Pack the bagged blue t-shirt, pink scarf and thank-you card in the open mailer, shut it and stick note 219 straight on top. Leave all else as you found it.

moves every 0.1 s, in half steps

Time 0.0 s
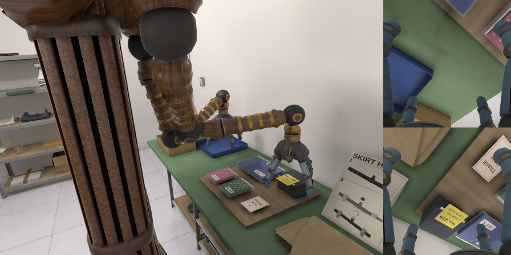C518 R593634461500600500469500595195t500390679i609500679m500609679r391500679e488570459 L540634578500600500531500405195t500610679i610500679m500390679r390500679e466597512

R499498498 L499498498
Rt500498499i503500499m500503499r497500499
Rt500490494i510500495m500510495r490500495
Rt500481488i520500489m500520489r480500489
Rt500477483i524500485m500524485r476500485
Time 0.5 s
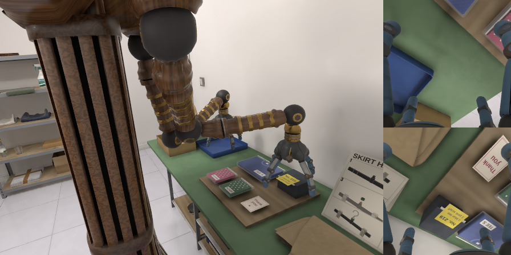C518 R593634461500600500469500595195t500375670i624500672m500624672r376500672e489570459 L540634578500600500531500405195t500610679i610500679m500390679r390500679e466597512

Rt500482486i519500487m500519487r481500487
hold
Rt500498498
Rt500501499
Rt500504502i499500500m500499500r501500500
R498496492504494499500 L504494499499504498500
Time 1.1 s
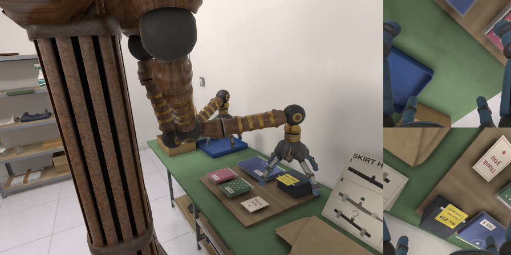C518 R593634461500600500469500595195t500364659i637500662m500637662r363500662e489570459 L540634578500600500531500405195t500610679i610500679m500390679r390500679e466597512

R500492484508484498500t500508506i492500506m500492506r508500506 L511490501499512496500
R503488470514472496500t500501501i497500501m500497501r503500501 L519482503499522496500
R506484461519462495500t500501500i493500504m500493504r507500504 L529476507498532494500
R506482459519460495500t500508503i483500508m500483508r517500508e513524470 L531476506498532492500
R505484464517466493500t500499500i499500501m500499501r501500501e512520474 L524482504500526494500
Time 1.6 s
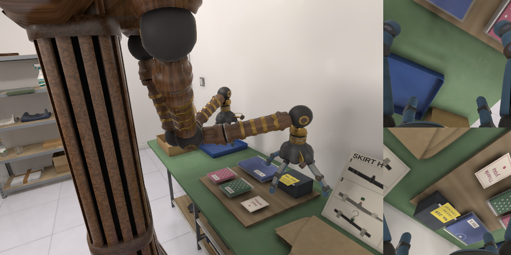C518 R594631454502599513444490582195t500371663i626500668m500626668r374500668e490575453 L546630580504600498509497400195t500610679i610500679m500390679r390500679e470596516

R504486470514470492500t500497500i506500496m500506496r494500496e512518474 L519484503500520494500
R503488470514472492500 L518484504498520494500e509494520
R503488466514472492500 L520484505498520494500e504494530
R508486452520466489500 L524480506500526494500e502492539
R512482437525456485500 L531472506502534493500e503490545
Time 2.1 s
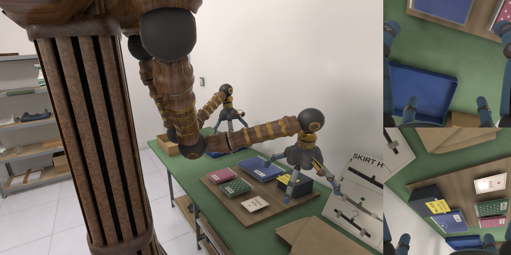C518 R595628447504597526424486563195t500368663i632500665m500632665r368500665e493581444 L551626581508600496491497400195t500610679i610500679m500390679r390500679e472594522

R514482426526458483500e535538427 L533466506502542491500e505486550
R515488422526466483500e529544406 L535462505502546491500e506484554
R514492426521476486500e525540405 L535460505504546491500e503482559
R509496442514488492500e519528425 L528460503504542493500e498480563
R507500457512498497500e511520441 L521462503502540493500e495478561
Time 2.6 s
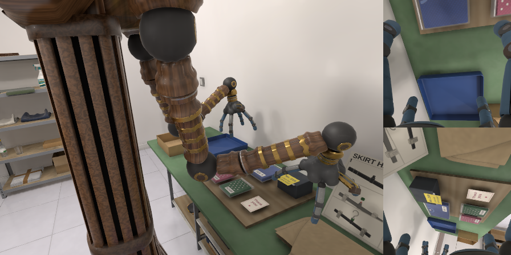C518 R600624429506588547406489533195t500368663i632500665m500632665r368500665e499592422 L561617583513599495452502412195t500610679i610500679m500390679r390500679e472590536

R506502461508500498500e511516447 L519464503503538495500e497476559
R509504454506506500500e513514447 L516460498505540497500e491470569
R510506444507512504500e517510454 L511454493506540498500e483464579
R511506439506514507500e522506465 L508452492506540500500e486460580
R510506444504514509500e522504465 L506454490506538500500e488454580
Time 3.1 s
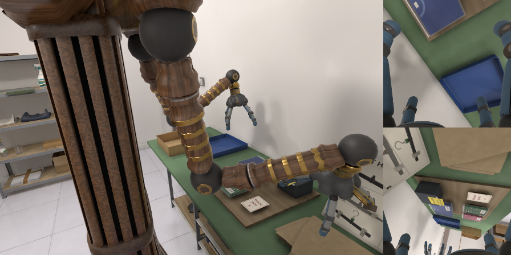C518 R603625416507585552409484537195t500368663i632500665m500632665r368500665e503595409 L566605583513599495420507440195t500610679i610500679m500390679r390500679e469582555

R509508448503518512500e518504460 L499454488505536505500e486448582
R508508452501520512500e514506457 L493454487506532507500e488442582
R509508454499520513500e512504458 L492454486506532507500e493440576
R507508457499520513500e511504464 L490456484504530507500e496438571
R505506464499518511500e508502469 L488458485504526507500e499436566
